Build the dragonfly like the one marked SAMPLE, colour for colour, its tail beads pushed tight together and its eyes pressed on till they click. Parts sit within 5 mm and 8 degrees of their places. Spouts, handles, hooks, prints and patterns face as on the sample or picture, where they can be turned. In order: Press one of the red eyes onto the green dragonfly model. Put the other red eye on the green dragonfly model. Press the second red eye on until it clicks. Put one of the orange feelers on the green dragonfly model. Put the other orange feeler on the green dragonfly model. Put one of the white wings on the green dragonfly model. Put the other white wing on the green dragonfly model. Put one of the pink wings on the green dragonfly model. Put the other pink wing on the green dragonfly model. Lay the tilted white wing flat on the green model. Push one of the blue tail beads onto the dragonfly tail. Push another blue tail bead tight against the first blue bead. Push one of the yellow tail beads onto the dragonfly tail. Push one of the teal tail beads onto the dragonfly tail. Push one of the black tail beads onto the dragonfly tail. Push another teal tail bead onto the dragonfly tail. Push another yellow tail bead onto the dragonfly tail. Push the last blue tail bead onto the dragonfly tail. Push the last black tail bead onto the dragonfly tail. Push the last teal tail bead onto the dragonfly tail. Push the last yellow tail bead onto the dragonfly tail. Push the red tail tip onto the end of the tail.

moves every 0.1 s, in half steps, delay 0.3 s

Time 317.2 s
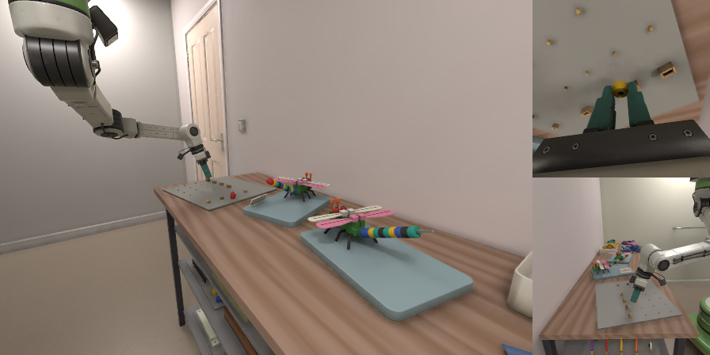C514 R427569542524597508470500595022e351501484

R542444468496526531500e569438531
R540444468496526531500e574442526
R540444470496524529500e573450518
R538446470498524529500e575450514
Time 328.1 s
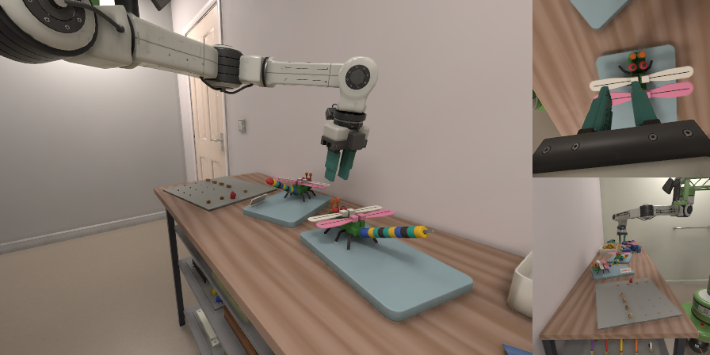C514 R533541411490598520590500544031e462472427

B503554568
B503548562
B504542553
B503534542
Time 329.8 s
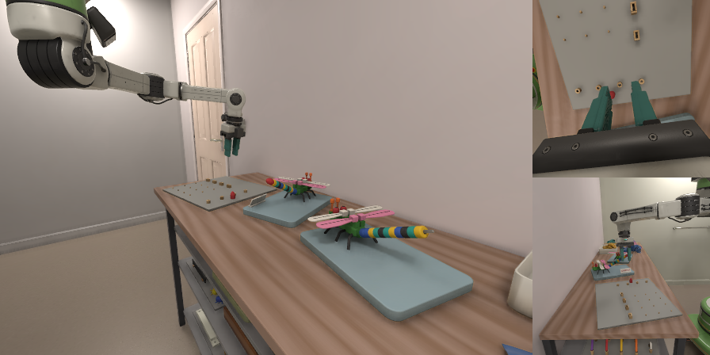C514 R460543503488599512569500572031e384475495

R506564455472512476500e456572486
R507564461472512476500
R508564469473510478500
R507556477477508481500
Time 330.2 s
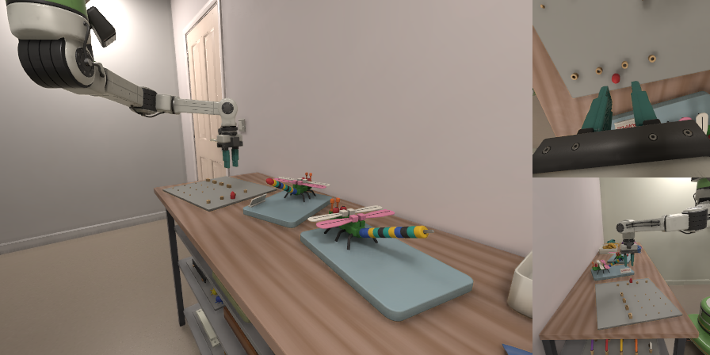C514 R461557491507599492575500566031e375490493

R506542487484506486500
R503522495491504491500
R502508498
hold
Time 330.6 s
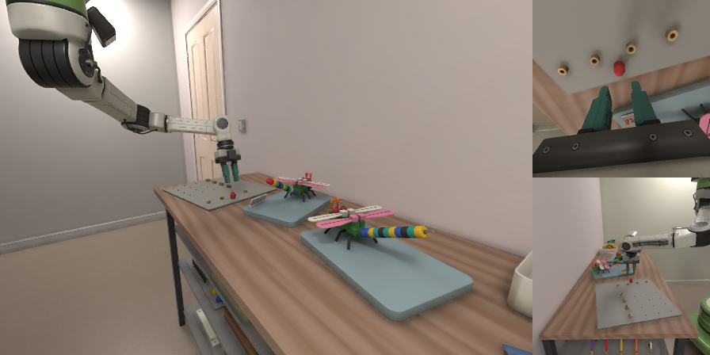C514 R462568486519595476579500561031e370505488

hold
hold
hold
R498498502
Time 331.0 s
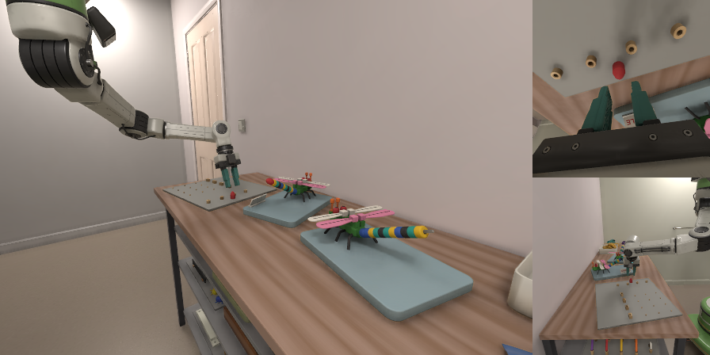C514 R463570486521594473580500560031e370506488

hold
R498498502
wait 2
R500516498
R500532498
R502540498e507514495
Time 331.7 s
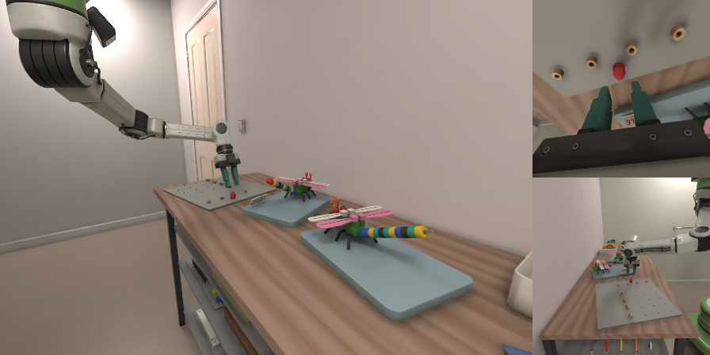C514 R462570486521594473580500560031e369506488

R502538498
R500532500
R498524500
R500514500
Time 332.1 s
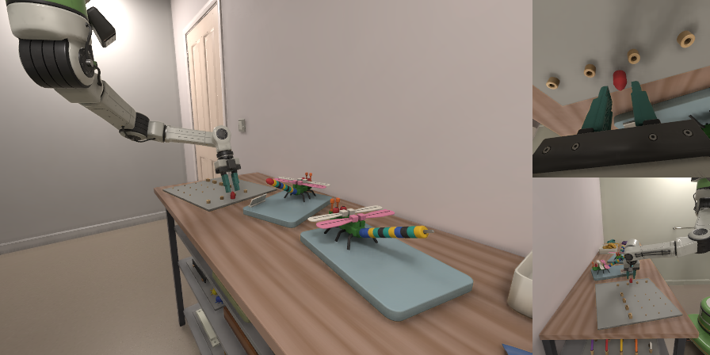C514 R463577486521594473580500560031e371509487

R500508498
hold
hold
R500498500500500502492
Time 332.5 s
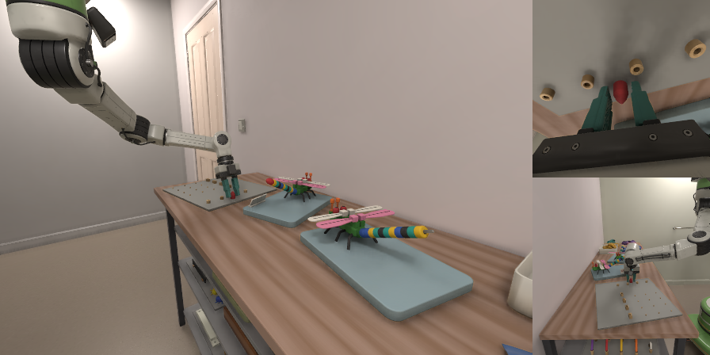C514 R463581486521594473580500560031e371511486

hold
hold
hold
R500500500500500500492
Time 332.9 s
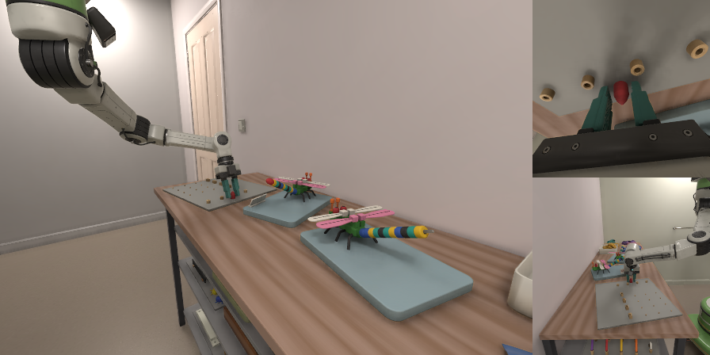C514 R463581486520594473580500560031e371511486

R500500500500500498492
hold
R500500500500500500500
R500500500500500502492
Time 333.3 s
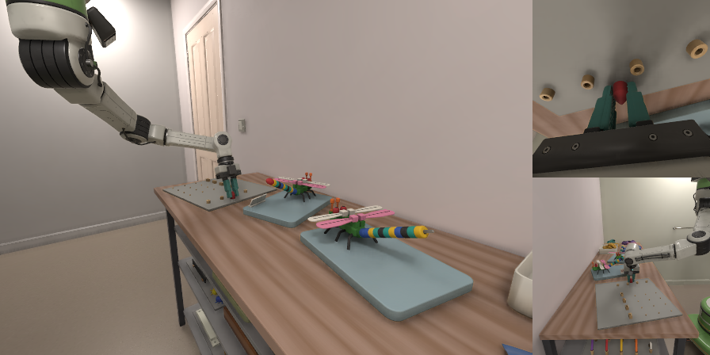C514 R463581486521594473580500560020e371511486

hold
hold
R500478500
R500454500
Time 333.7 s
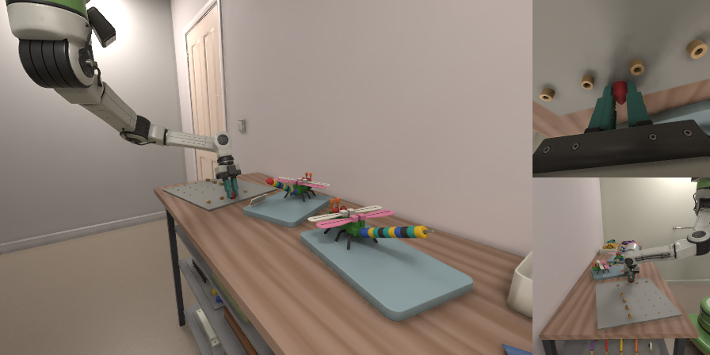C514 R463581486520594473580500560020e371511486

R501426506e494462517
R504410512e497450521
R504412518505498503500e505444522
R505426520511496509500e513444520
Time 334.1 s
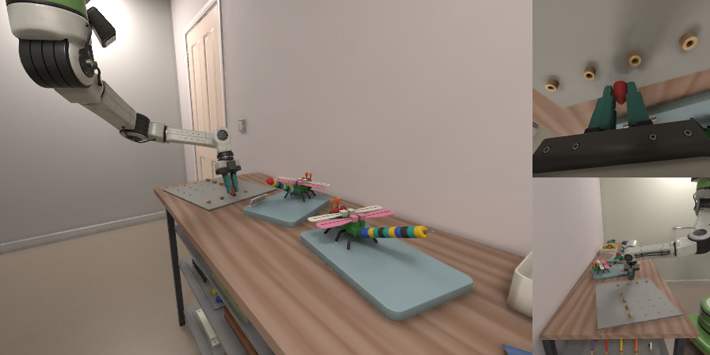C514 R463572487520594473580500560020e370507488

R501442524518494516500e525438521
R500450526525490521500e535432519
R500454526528488524500e543428516
R500454528528488526500
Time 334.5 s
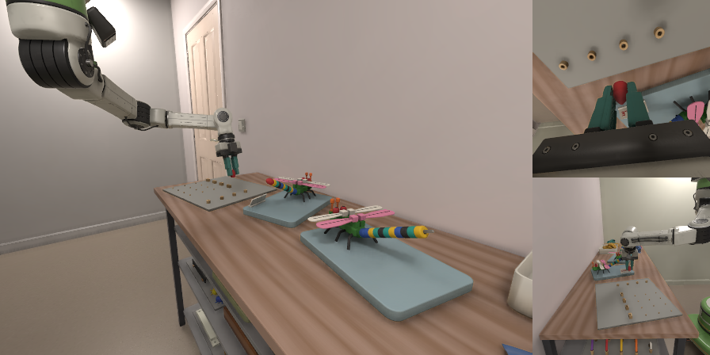C514 R463555492513598484577500563020e373494492

R500454530528490526500
R500454530526490525500
R500458526521490521500
R499466522517492518500
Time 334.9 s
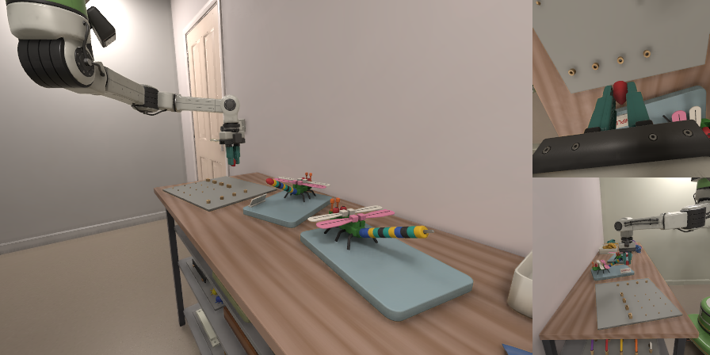C514 R463545498495600505572500570020e383479495

R500482514510496511500
R501494504
hold
hold
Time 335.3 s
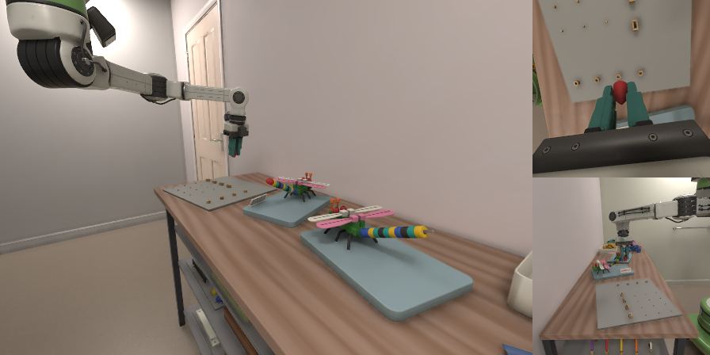C514 R464539502484598514568500573020e391471494

hold
hold
R500502498
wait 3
B500498498
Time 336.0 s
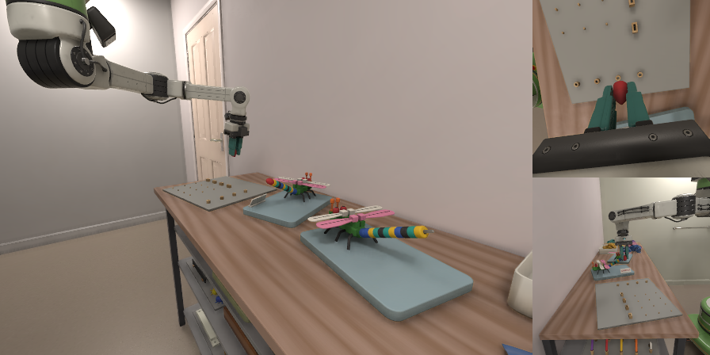C514 R464540502484598514568500573020e391472494

B499491489
B497481476
R502498498502500502500 B495471464
B494463454
B492456445
